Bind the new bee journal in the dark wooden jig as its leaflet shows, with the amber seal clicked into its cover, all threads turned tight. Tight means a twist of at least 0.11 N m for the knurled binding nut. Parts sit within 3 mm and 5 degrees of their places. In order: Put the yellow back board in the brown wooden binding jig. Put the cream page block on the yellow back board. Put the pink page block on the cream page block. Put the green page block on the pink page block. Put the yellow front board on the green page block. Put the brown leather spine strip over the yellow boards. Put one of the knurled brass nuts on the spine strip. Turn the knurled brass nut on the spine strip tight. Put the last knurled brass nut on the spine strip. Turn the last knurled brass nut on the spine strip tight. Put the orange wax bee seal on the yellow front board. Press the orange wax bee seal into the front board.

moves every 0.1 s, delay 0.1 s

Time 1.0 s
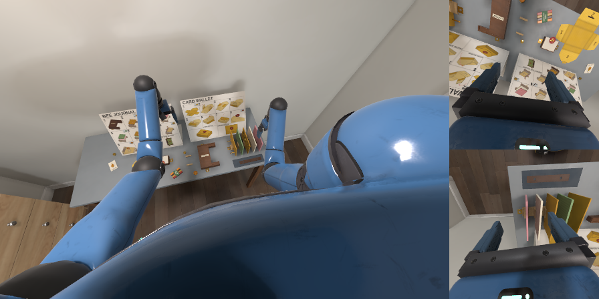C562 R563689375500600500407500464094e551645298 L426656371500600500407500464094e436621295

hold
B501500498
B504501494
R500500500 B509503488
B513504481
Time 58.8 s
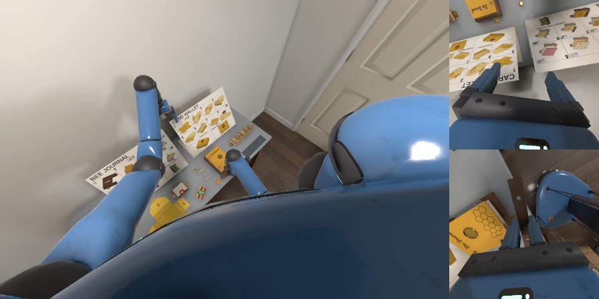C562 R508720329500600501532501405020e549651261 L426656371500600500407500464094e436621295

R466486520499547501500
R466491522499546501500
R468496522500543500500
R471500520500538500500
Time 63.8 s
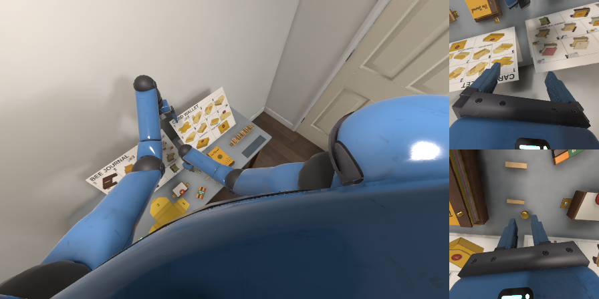C562 R452727336500600500449500414030e512641291 L426656371500600500407500464094e436621295

hold
hold
R501500499
hold
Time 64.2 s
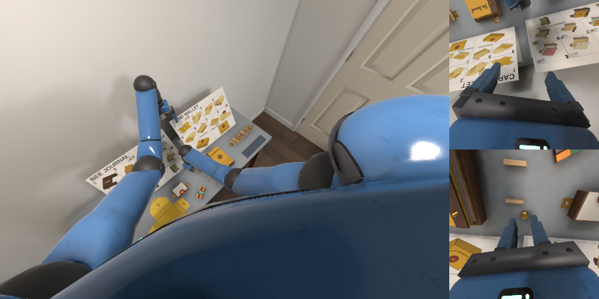C562 R452727336500600500450500414030e512641291 L426656371500600500407500464094e436621295

hold
hold
R500510500
R500520499500500499500
R500520499
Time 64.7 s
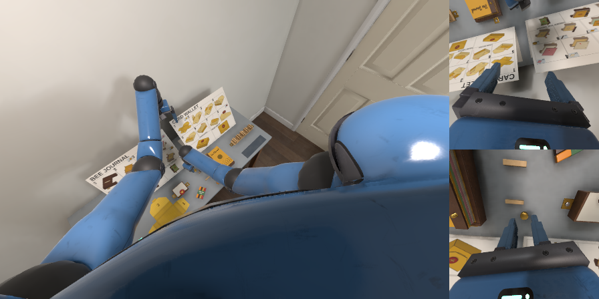C562 R452731336500600500450500414030e510640292 L426656371500600500407500464094e436621295

R499516500
R500510500
R500504500501500500469
hold
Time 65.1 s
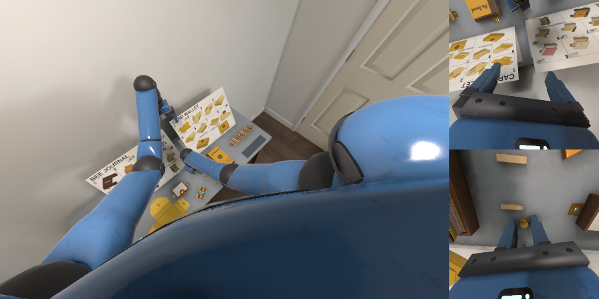C562 R452737335501600500450500414030e507638294 L426656371500600500407500464094e436621295

hold
hold
hold
hold
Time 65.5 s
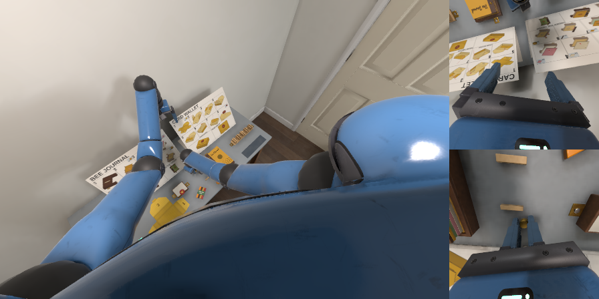C562 R452737335501600501450501414018e507638294 L426656371500600500407500464094e436621295

R500497500
R501486500500499501500
R503475500500496500500
R507474499499488500500
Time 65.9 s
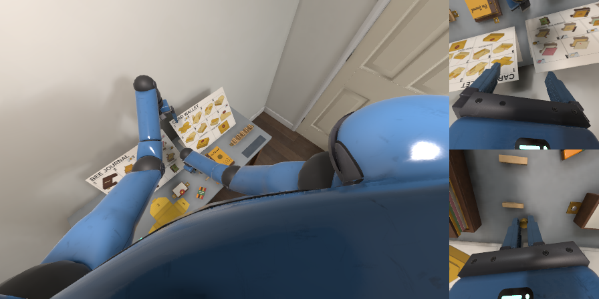C562 R452731336500600501452501412018e511641291 L426656371500600500407500464094e436621295

R512478500499478500500
R519483500500467500500
R523487500500458499500
R526489500500454499500
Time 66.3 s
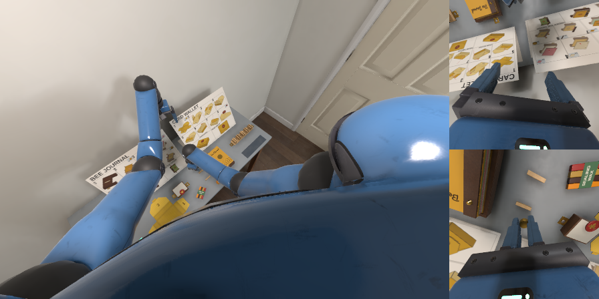C562 R460723336500600500497500400018e520645287 L426656371500600500407500464094e436621295

R527490501500453500500
R527490500500453500500
R526490500500452499500
R526490500500452499500
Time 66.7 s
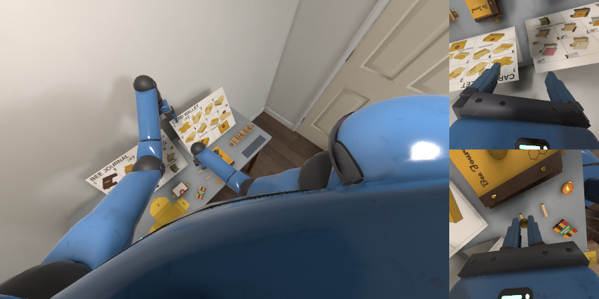C562 R471718336500600500565500424018e529649281 L426656371500600500407500464094e436621295

R526490500500453499500
R526490500500453500500
R525490501499453500500
R523491501500457499500
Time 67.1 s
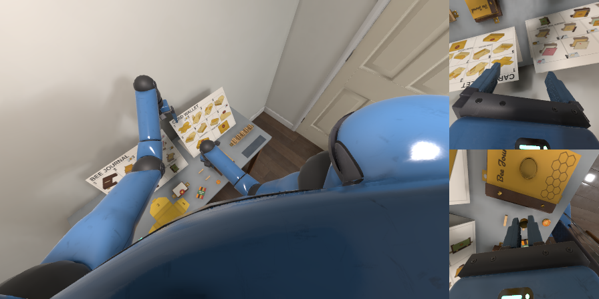C562 R482715336500600500597500477018e535650277 L426656371500600500407500464094e436621295

R521493500500462499500
R517496500500468500500
R513499500500475500500
R509503500500484500500
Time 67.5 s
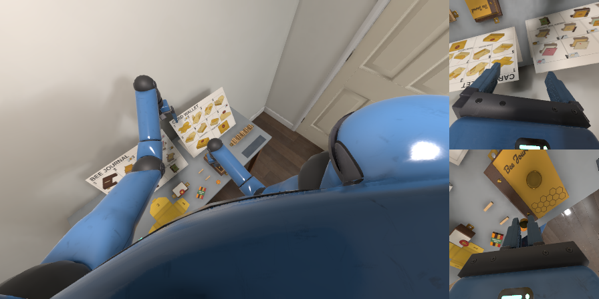C562 R490712336500600500594500534018e540651273 L426656371500600500407500464094e436621295

R506505500500491500500
R502504500500495500500
R500502500
hold
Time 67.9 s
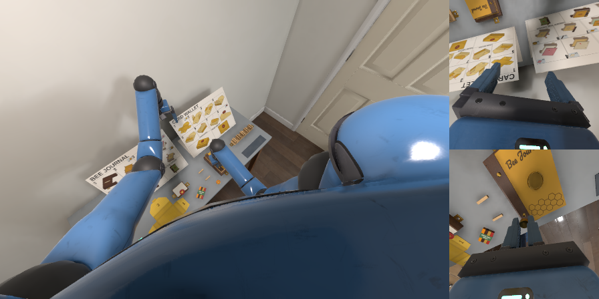C562 R492714336500600500590500543018e540651272 L426656371500600500407500464094e436621295

hold
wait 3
R500505500
R500510500
R501511500
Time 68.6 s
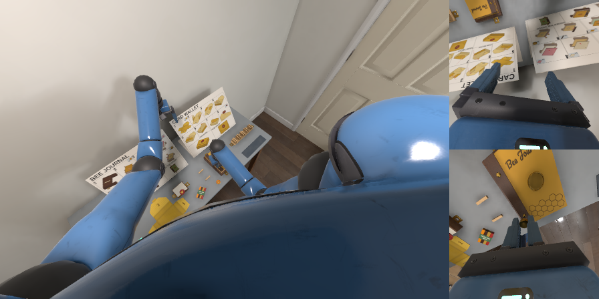C562 R492716336500600500590500543018e540651273 L426656371500600500407500464094e436621295

R501511500
R500509500
R500507500
R500505499
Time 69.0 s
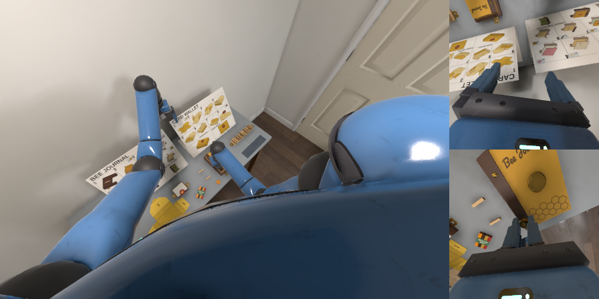C562 R492720336500600500590500543018e540651273 L426656371500600500407500464094e436621295

R500504499
R500503500
R500502500500504500500
R500501500500524500500
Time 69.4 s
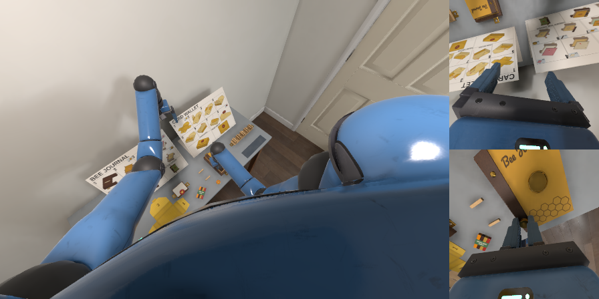C562 R492722336500600500591500542018e540651273 L426656371500600500407500464094e436621295

R501500500500544500500
R501500500500552500500
R500500500500554499500
R500500500500554499500
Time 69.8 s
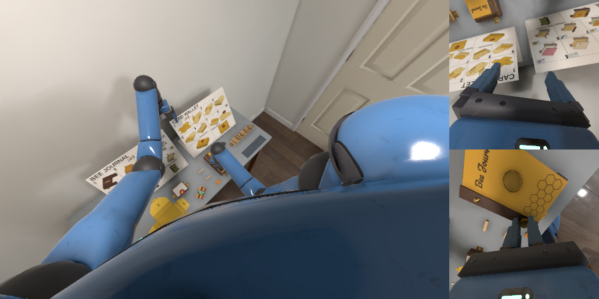C562 R492722336500600500595500468018e540651273 L426656371500600500407500464094e436621295

R501500500500554500500
R501499500501555500500
R500499499501555500500
R500500499500555500500
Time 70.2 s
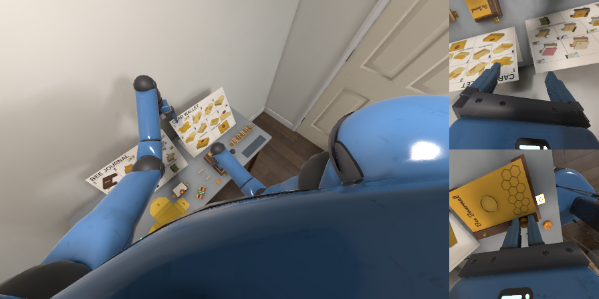C562 R492722336500600500540500408018e540651273 L426656371500600500407500464094e436621295

R500500499500554500500
R500500500500554500500
R500500500500554500500
R500500500501554500500
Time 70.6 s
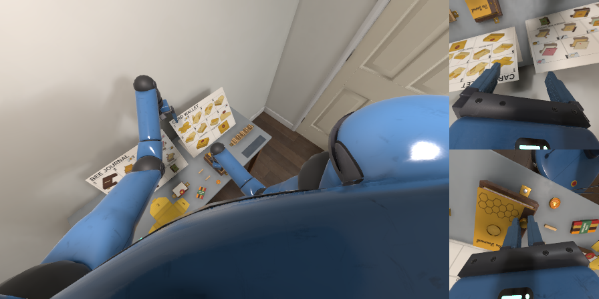C562 R492722336501600500459500409018e540651273 L426656371500600500407500464094e436621295

R500499500501555500500
R500499500500555500500
R500500500500554500500
R500500500501554500500
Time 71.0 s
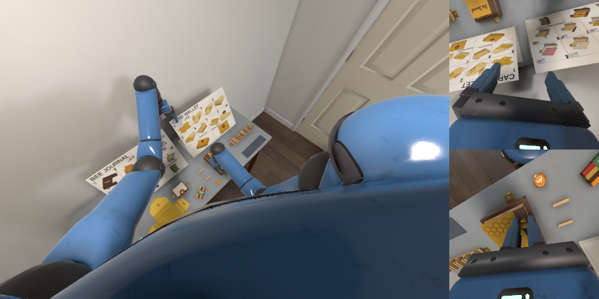C562 R492722336501600500408500460018e540651273 L426656371500600500407500464094e436621295

R500500500501554500500
R500499500501555500500
R500499500500555500500
R500500500500554500500
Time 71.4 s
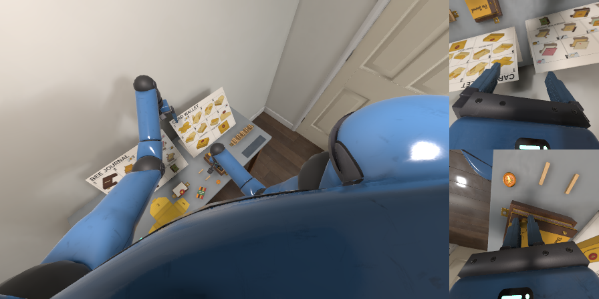C562 R492722336501600500413500550018e540651273 L426656371500600500407500464094e436621295

R500500500501554500500
R500499500501554500500
R500499500500555500500
R500500501500555501500
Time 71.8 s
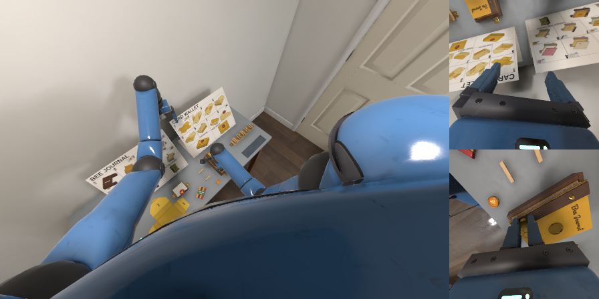C562 R492722336501600500479500598017e540651273 L426656371500600500407500464094e436621295

R500500501501554500500
R500499500501554500500
R500499500501551500500
R500500500500531500500
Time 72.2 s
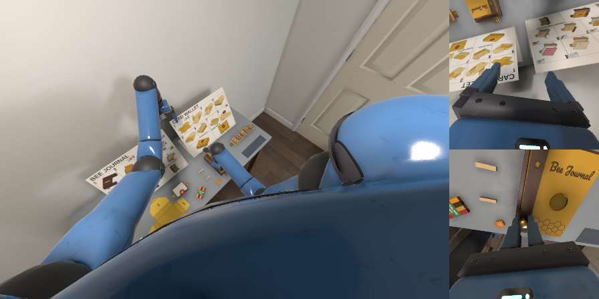C562 R492722336500600500556500583017e540651273 L426656371500600500407500464094e436621295

R500499500500511500500
hold
hold
R500500500500501500510
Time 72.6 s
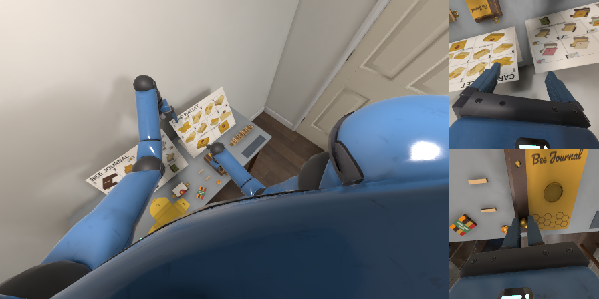C562 R492722336500600500564500577017e540651273 L426656371500600500407500464094e436621295

R500500500500498500509
R500500500500478500500
R500500500500456500500
R500500500500447500500
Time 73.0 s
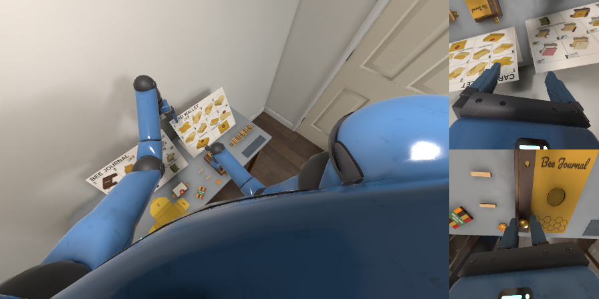C562 R492722336500600500545500589026e540651273 L426656371500600500407500464094e436621295

R501500499500446500500
R501500499500446500500
R500499500500446500500
R500499500500446500500
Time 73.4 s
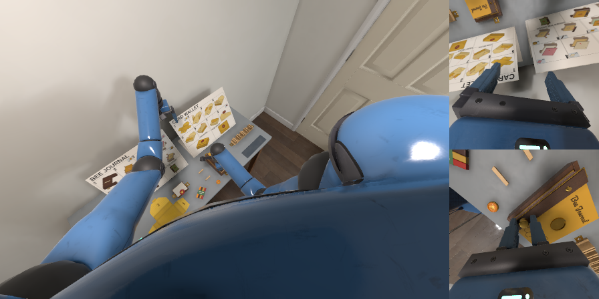C562 R492722336500600500455500589026e540651273 L426656371500600500407500464094e436621295

R500500500499446500500
R500500500499446500500
R500500500500446500500
R501500499500446500500
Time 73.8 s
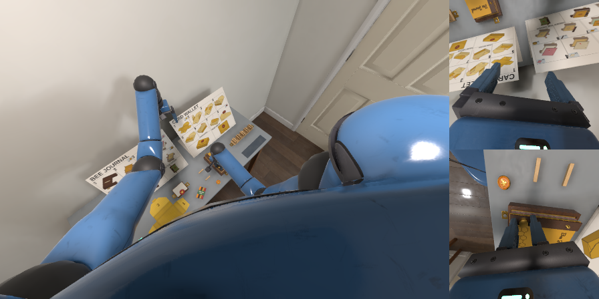C562 R492722336500600500404500527026e540651273 L426656371500600500407500464094e436621295

R501500499500446500500
R500500499500446500500
R500500500500445500500
R500500500500446500500
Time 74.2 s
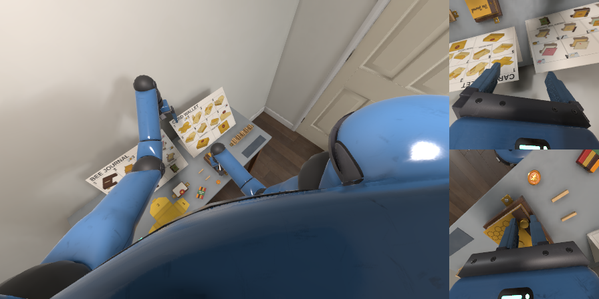C562 R492722336500600500410500456026e540651273 L426656371500600500407500464094e436621295

R500499500500446500500
R500499500500446499500
R500500500500446499500
R500500500500446500500
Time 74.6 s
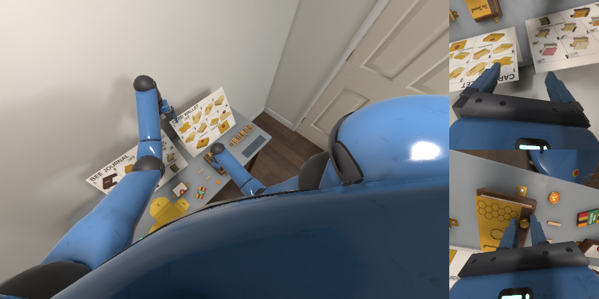C562 R492722336501600500482500402026e540651273 L426656371500600500407500464094e436621295

R500500500500446500500
R500500499500446500500
R500499499500446500500
R500499500500446500500
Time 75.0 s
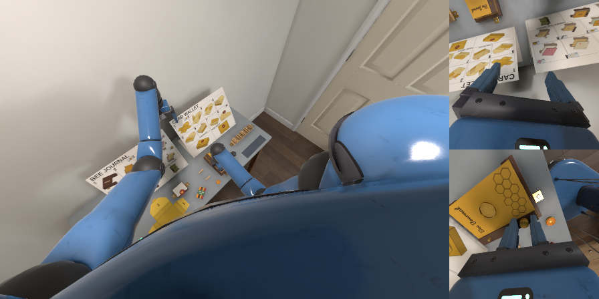C562 R492722336500600500552500415026e540651273 L426656371500600500407500464094e436621295

R500500500500445500500
R500500500500445500500
R500500500500446500500
R500500500500446500500
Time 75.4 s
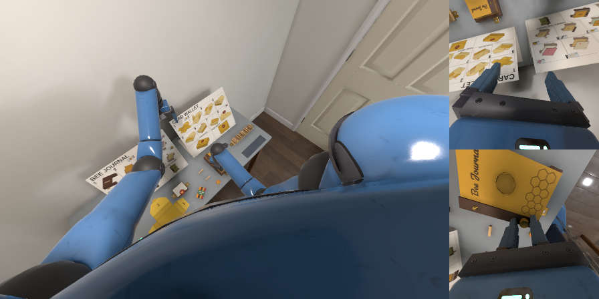C562 R492722336500600500600500492026e540651273 L426656371500600500407500464094e436621295

R500499500500450500473
R500499500500468500500
R500500500500492500500
R500500500500521500500
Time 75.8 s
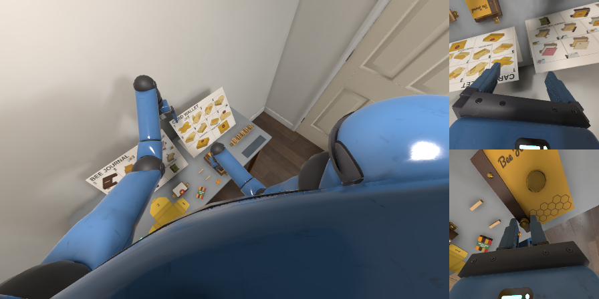C562 R492722336500600500592500539026e540651273 L426656371500600500407500464094e436621295

R500500500500543500500
R500500499500552500500
R500500499500554500500
R500500500500555500500
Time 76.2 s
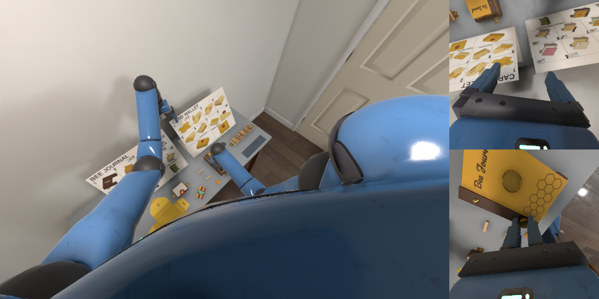C562 R492722336500600500594500467018e540651273 L426656371500600500407500464094e436621295

R500500500500555500500
R500500500500554500500
R500500500500554500500
R500500500500554500500
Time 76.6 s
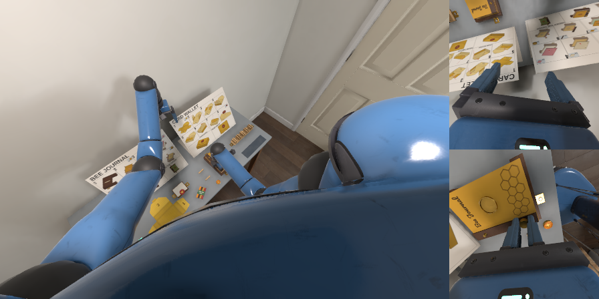C562 R492723336500600500548500412017e540651273 L426656371500600500407500464094e436621295

R500500500500554500500
R500500500500555500500
R500500500501555500500
R500500500501554500500
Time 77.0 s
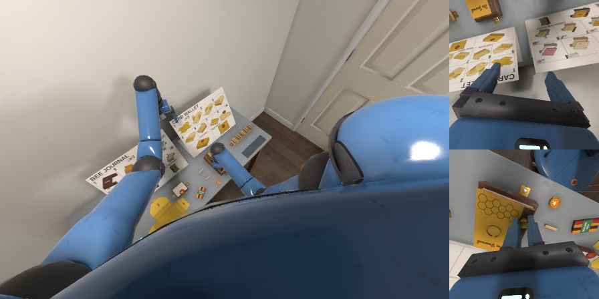C562 R492723336500600500457500410018e540651273 L426656371500600500407500464094e436621295

R500500500500554500500
R500500500500555500500
R500500501500554500500
R500500501500554500500
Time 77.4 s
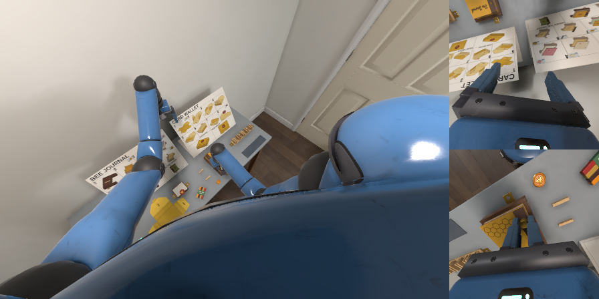C562 R492723336500600500404500471017e540651273 L426656371500600500407500464094e436621295

R500500500501555500500
R500500500501555500500
R500500500500554500500
R500500500500554500500
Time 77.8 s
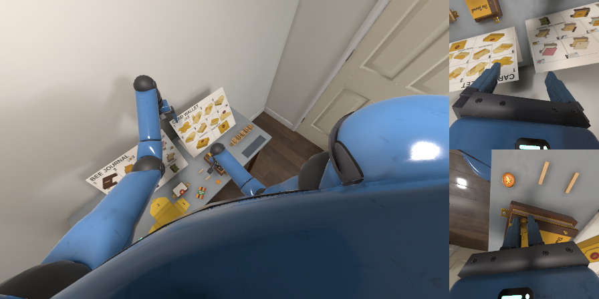C562 R492723336500600500409500542017e540651273 L426656371500600500407500464094e436621295

R501500500500555500500
R501500500500555500500
R501500500500554500500
R501500500500554500500
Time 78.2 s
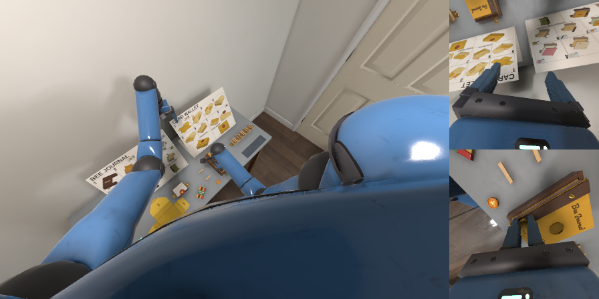C562 R492723336500600500481500598017e540651273 L426656371500600500407500464094e436621295

R501500500501554500500
R501500500501554500500
R501500500500551500500
R501500499500532500500
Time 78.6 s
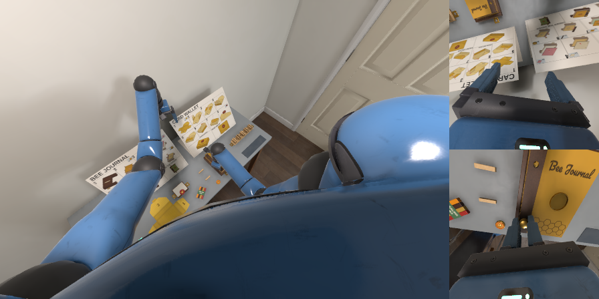C562 R492723336500600500550500586017e540651273 L426656371500600500407500464094e436621295

hold
hold
R500500500500500499500
hold
